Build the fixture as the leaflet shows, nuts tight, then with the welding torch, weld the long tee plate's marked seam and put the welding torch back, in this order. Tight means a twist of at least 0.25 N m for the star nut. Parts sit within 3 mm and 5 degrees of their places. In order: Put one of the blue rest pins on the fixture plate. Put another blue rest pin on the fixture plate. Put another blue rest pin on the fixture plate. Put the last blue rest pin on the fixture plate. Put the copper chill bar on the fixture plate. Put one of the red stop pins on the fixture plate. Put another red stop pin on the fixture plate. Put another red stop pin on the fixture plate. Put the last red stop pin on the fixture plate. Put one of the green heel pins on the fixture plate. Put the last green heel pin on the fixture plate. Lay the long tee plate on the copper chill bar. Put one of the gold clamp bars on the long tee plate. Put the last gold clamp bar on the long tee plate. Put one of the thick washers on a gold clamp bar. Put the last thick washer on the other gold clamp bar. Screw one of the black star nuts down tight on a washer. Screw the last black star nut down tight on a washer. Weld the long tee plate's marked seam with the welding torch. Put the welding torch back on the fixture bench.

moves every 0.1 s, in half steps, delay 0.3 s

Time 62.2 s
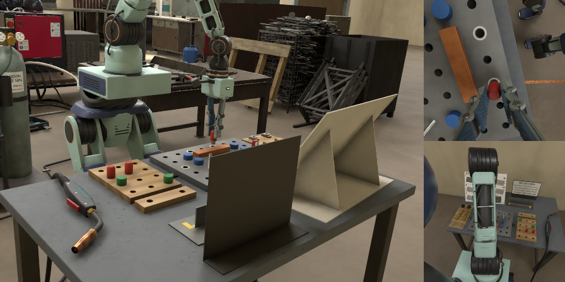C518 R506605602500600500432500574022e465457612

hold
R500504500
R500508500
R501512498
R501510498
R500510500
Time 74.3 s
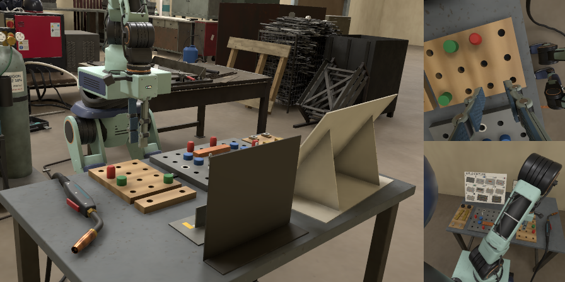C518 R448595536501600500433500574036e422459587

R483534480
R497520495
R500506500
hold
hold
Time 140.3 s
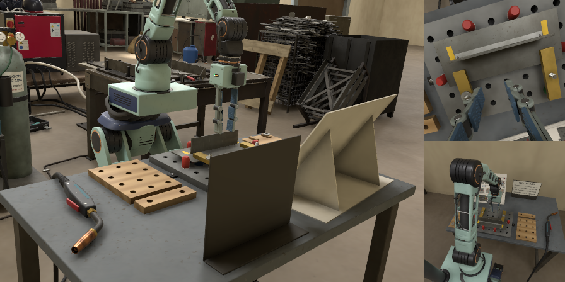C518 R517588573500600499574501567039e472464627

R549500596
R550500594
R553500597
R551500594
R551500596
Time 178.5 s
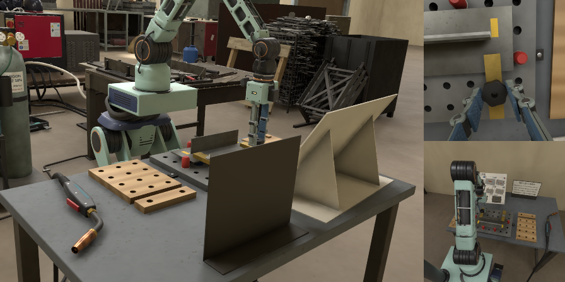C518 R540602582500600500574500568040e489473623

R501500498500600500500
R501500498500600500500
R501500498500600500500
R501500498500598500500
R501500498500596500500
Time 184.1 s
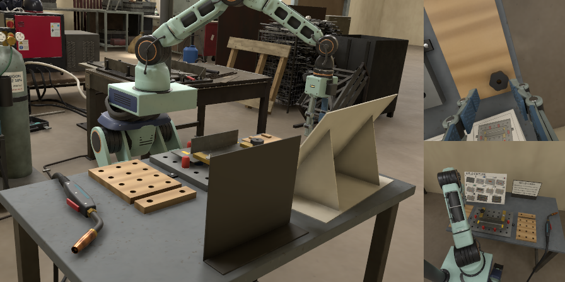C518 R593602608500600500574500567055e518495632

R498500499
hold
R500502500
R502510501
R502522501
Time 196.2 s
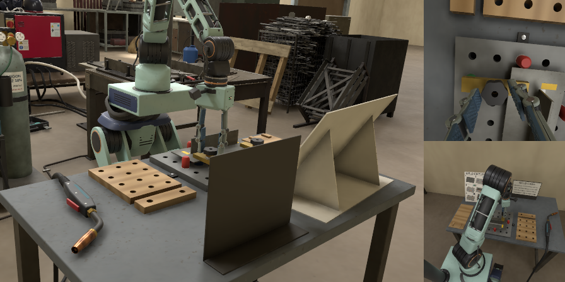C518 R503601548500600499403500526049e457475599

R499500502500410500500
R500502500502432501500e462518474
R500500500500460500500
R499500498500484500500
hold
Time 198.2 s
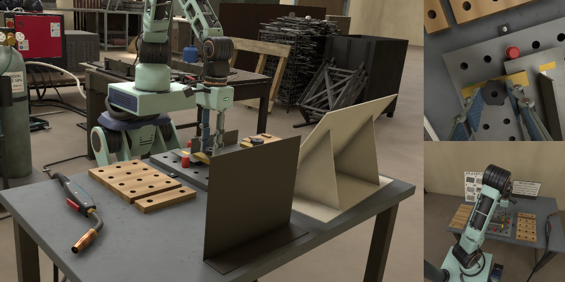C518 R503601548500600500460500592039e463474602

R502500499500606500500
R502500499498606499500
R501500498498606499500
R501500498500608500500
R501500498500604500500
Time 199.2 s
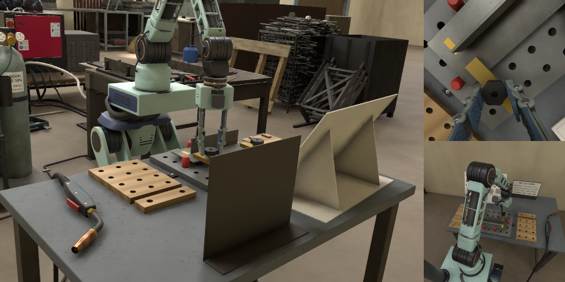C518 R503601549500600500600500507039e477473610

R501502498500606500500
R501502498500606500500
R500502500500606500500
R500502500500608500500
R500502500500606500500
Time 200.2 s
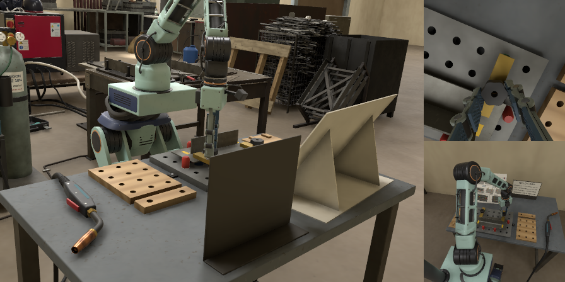C518 R503601548500600499463499407039e493478618

R500502500501586498500
R502502501501558498510
R502502501502510501500
R500500500500464500500
R498500499501426498500
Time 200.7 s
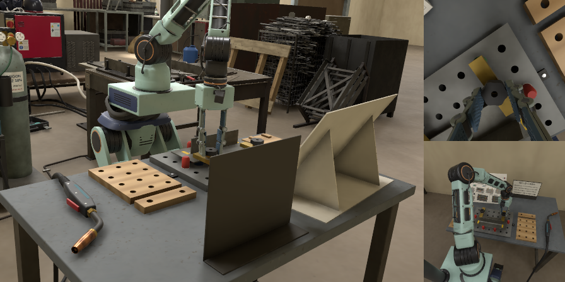C518 R503601548500600499404500473040e501482622

R498500499501404498500
R500500500500396500500
R500498500500392500500
R500498500500392500500
R500500500498392499500
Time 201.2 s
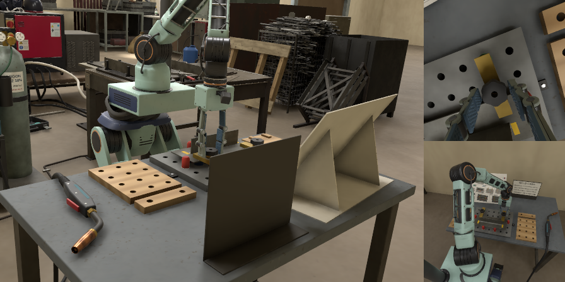C518 R503601548500600500433500426050e495478618

R500500500500394500500
R500500500500394500500
R501500498500394500500
R500500500500396500500
R500500500500394500500
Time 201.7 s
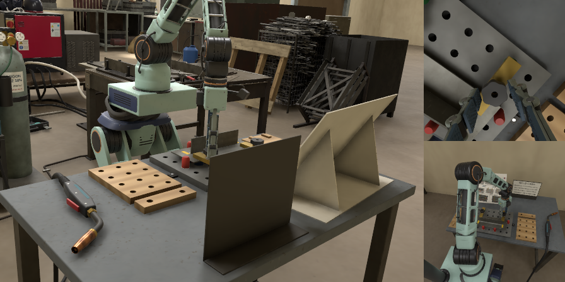C518 R503601548500600500528500404050e486475614

R500500500500394500500
R500498500500394500500
R500500500500394500500
R500500500500396500500
R499500502500394500500
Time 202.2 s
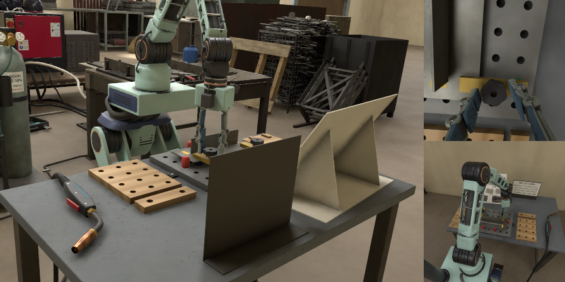C518 R503601548500600499596500472050e478474610

R499500502500392500500
R498500499500394500500
R498500499500394500500
R500500500500392500500
R500500500500394500500
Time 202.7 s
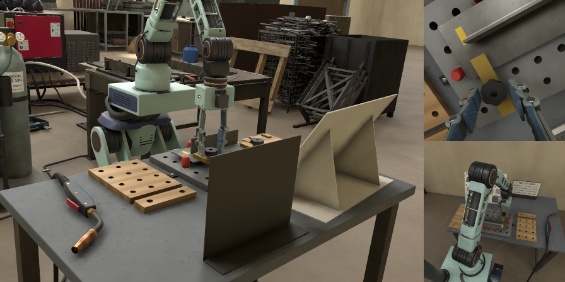C518 R503601548500600499575500566050e471473607

R500500500500394500500
R500500500499394502500
R500500500499394502500
R500500500500396500500
R500500500500394500500
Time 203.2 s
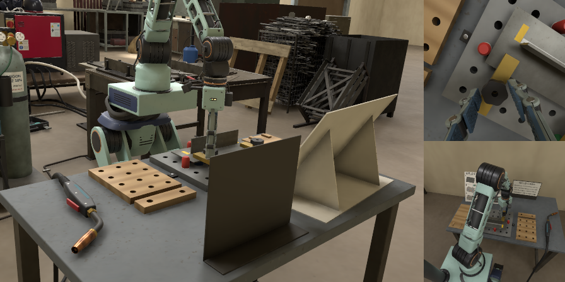C518 R503601548500600499474501596050e464474603

R500500500500394500500
R500502500500392500500
R498502499500396500500
R500500500500394500500
R500500500500394500500e464516479
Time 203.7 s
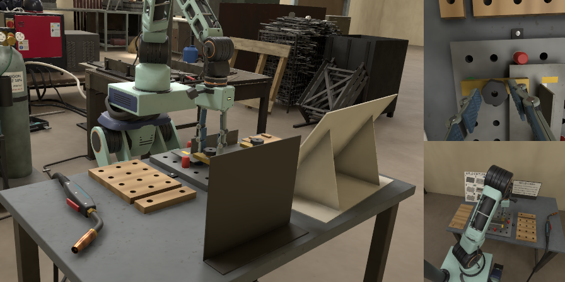C518 R503601548500600499408500539050e456475598

R500500500500396500500
R500500500500414500500
R500500500500440500500e475514484
R500500500500468500500
hold
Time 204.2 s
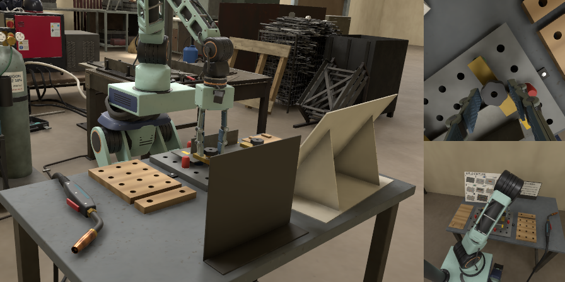C518 R503601548500600499419500441050e448479594

hold
hold
hold
R500500500500522500460
R500500500500548500460
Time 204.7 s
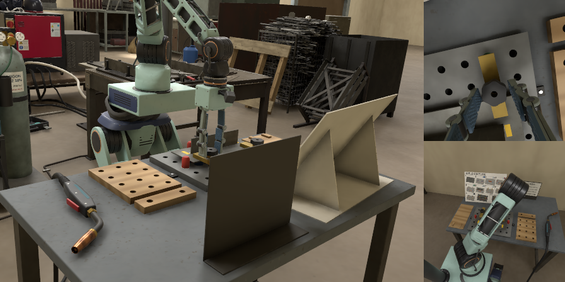C518 R503601548500600499429500430050e446480592

R500500500500576500460
R501500498500596500460
R501500498500606500500
R501500498500606500500
R501500498500606500500
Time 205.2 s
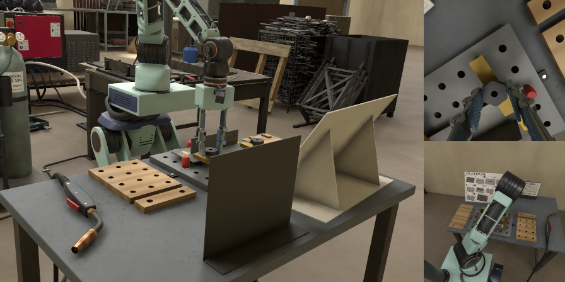C518 R503601549500600500403500476040e450478595

R501500498500606500500
R501500498500606500500
R500500500500606500500
R500500500500608500500
R500500500500608500500
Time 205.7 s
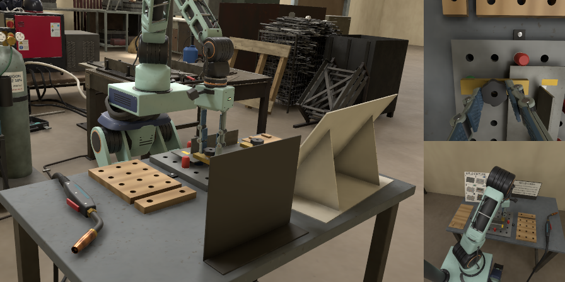C518 R503601548500600500427500568040e458475600

R500500500500608500500
R500500500500606500500
R500500500500606500500
R500500500500606500500
R500500500500604500500
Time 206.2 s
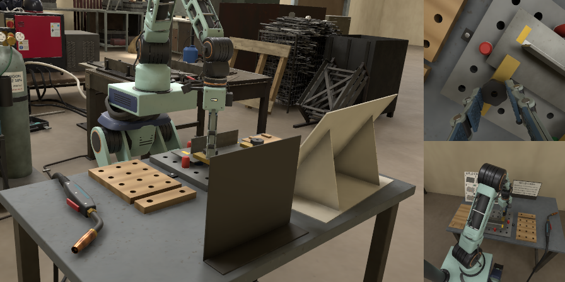C518 R503601548500600500520500598040e466474604

R500500500500604500500
R500500500500606500500
R500500500500608500500
R500500500500606500500
R500500500500606500500
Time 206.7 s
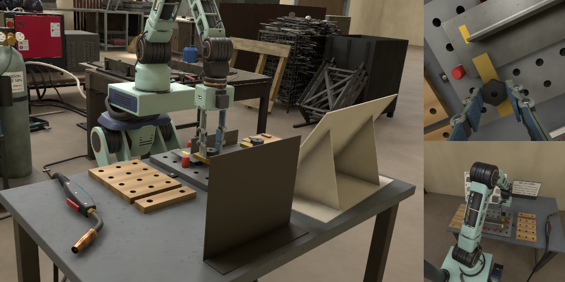C518 R503601548500600499593500536040e473473608

R500500500501608498500
R500500500501606498500
R500500500500608500500
R502500501500606500500
R502500501500606500500
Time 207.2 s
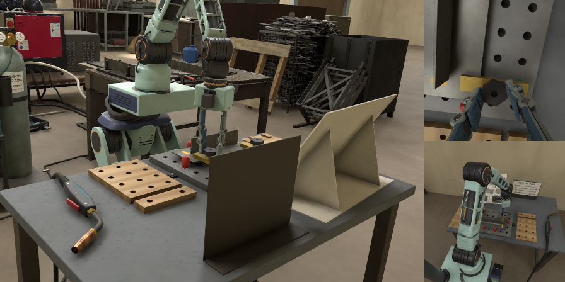C518 R503601548500600500580500441040e480474612

R502500501500606500500
R502500501500606500500
R502500501500608500500
R502500499500608500500
R502500499500606500500
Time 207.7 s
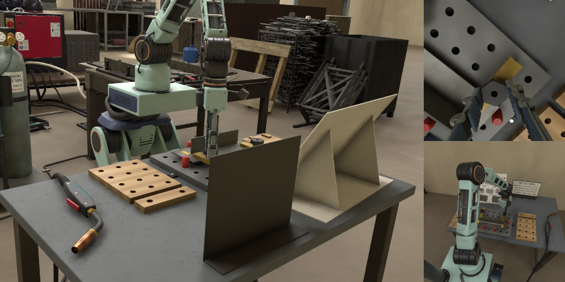C518 R503601548500600499493499400040e488476616

R502502499500606500500
R502502499501602498500
R502500499501584498500
R502500499500558500510
R502500499500510500509
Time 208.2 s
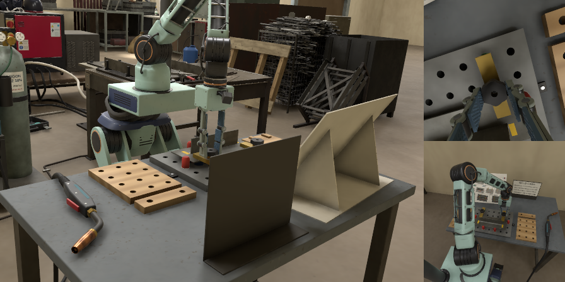C518 R503601548500600499409500458040e497480620

R501500498501464498500
R498500501500424500500
R498500501500400500500
R500500500500390500500
R498500499500390500500
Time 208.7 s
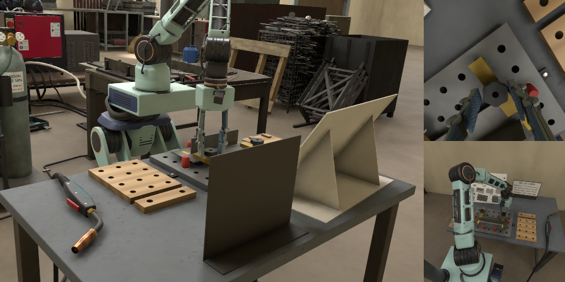C518 R503602548500600499415500447049e497480620

R500500500500390500500
R500500500500390500500
R500500500500390500500
R500500500500390500500
R500500500500390500500
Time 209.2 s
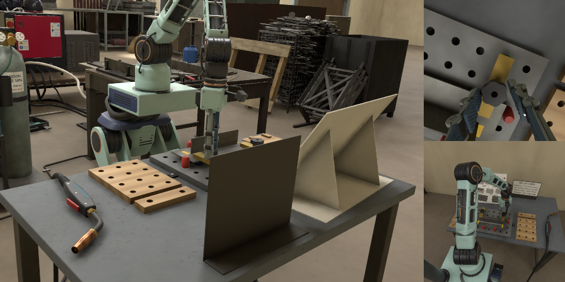C518 R503602548500600500502500400049e488476615

R500500500500390500500
R500500500500388500500
R500498500500392500500
R500498500500392500500
R500500500500390500500
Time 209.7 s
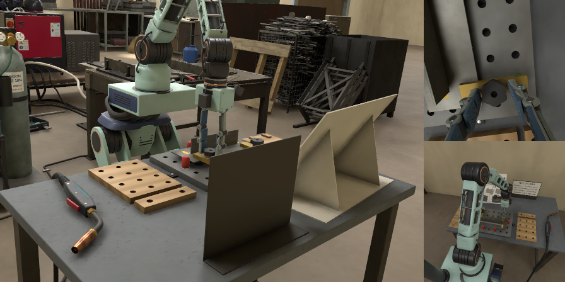C518 R503602548500600500588500452049e480474611

R500502500500390500500
R500500500500390500500
R500500500500392500500
R498500499500390500500
R498500499500390500500
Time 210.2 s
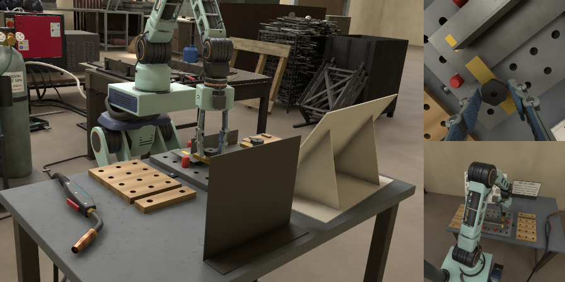C518 R503602548500600499587500550049e472473607

R500500500500390500500
R499500502500388500500e466504480
R500500500500392500500
R500500500500390500500
R500500500499390502500
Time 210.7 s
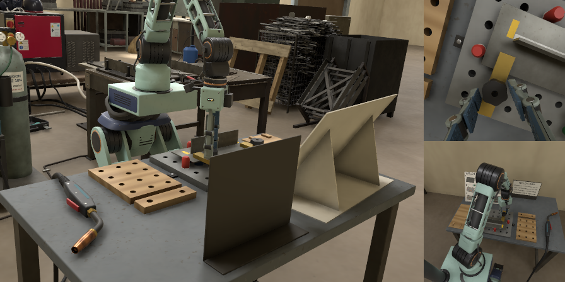C518 R503602548500600499501501600049e464474603

R500500500499390502500
R500500500500388500500
R500500500500390500500
R500500500500390500500
R500502500500392500500
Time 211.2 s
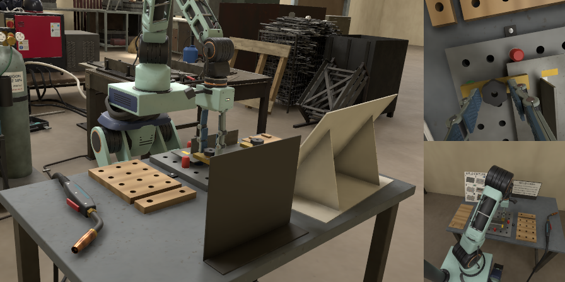C518 R503601548500600499409500541049e457476598

R500502500500394500500
R500500500500414500500
R500500500500440500500
R500500500500468500500
hold
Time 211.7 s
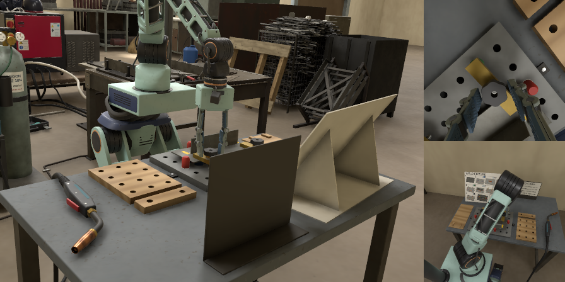C518 R503602548500600499409500458049e449479594

hold
hold
R500500500502522501460
R500500500500546500460
R500500500500570500460
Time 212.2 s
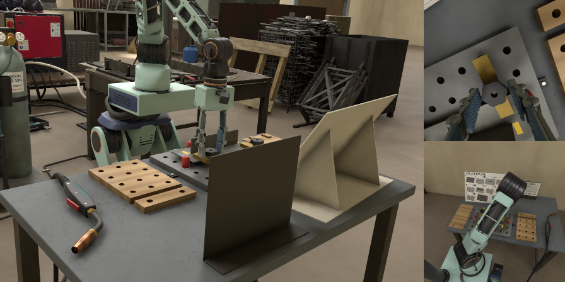C518 R503602548500600499416500445049e447479593

R500500500500590500460
R500500500500596500490
R500500500500600500490
R500500500500600500490
R500500500500600500500
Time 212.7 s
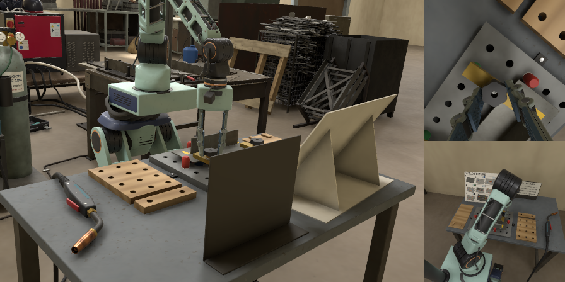C518 R503602548500600500400500510039e453477596

R500500500500600500500
R502500501500598500500
R502500501500598500500
R502500501500598500500
R502500501500600500500
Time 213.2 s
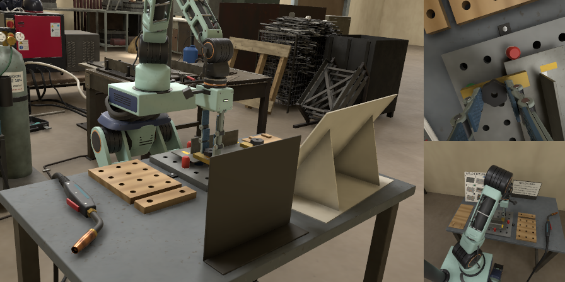C518 R503602548500600500458500591039e461475600

R502498499500598500500
R502498499500598500500
R502498499500600500500
R502500499500600500500
R502500499500600500500
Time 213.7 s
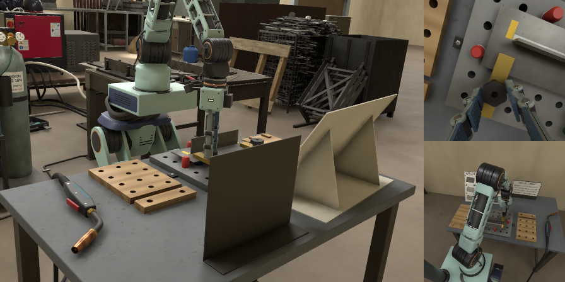C518 R503602549500600500540500592039e468474604

R502498499500600500500
R501498498500600500500
R501498498500600500500
R501500498500600500500
R501500498500600500500
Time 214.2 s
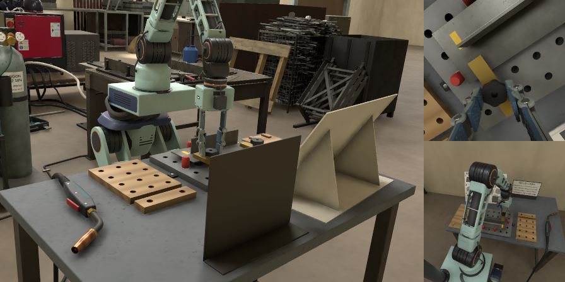C518 R503602549500600500597500522039e475473608

R501500498500600500500
R501500498500600500500
R501500498500600500500
R501500498500600500500
R501500498500594500500
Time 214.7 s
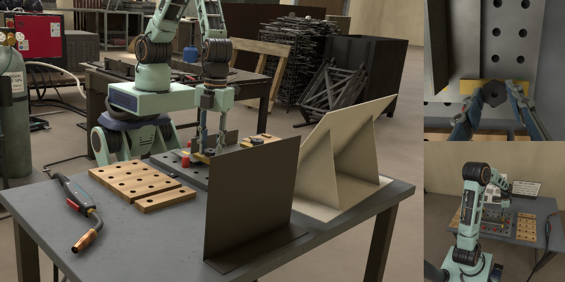C518 R503602549500600500575500434039e482474612

R501500498500578500500
R500500500500560500500
R500500500500550500500
R500500500500550500500
R500500500500550500500
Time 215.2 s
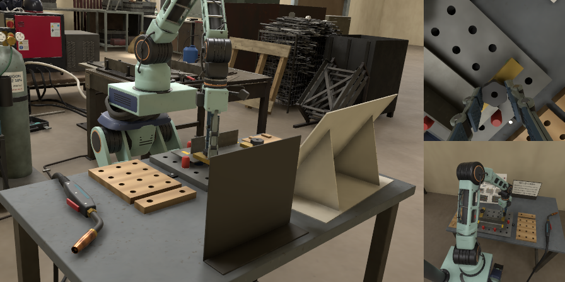C518 R503602548500600500502500400039e488476615

R500500500500548500500
R500500500500548500500
R500500500500550500500
R500500500500550500500
R500500500500550500500
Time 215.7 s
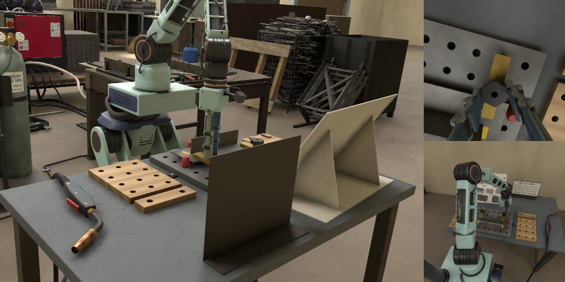C518 R503602548500600500462500408039e492477617

R500500500500538500500
R500500500500526500500
R500500500500490500500
hold
hold
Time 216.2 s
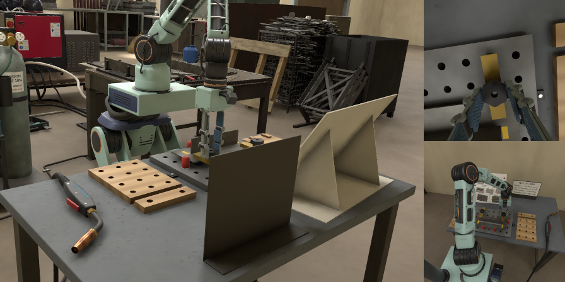C518 R503602548500600499432500427039e495479618

hold
hold
R500500500500498500511
hold
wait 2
R500490500500492500500
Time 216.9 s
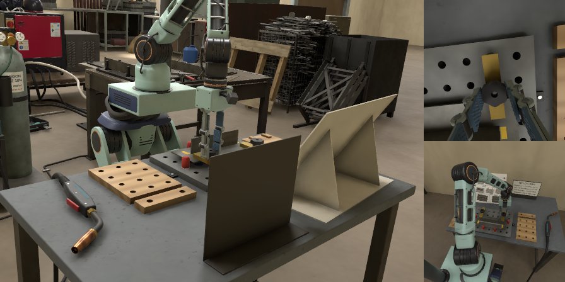C518 R503602548500600499437499423042e494479618

R500470500500478500500
R490452493501456502500
R471442479501430502500
R447450461501414502514
R425472444501412504500
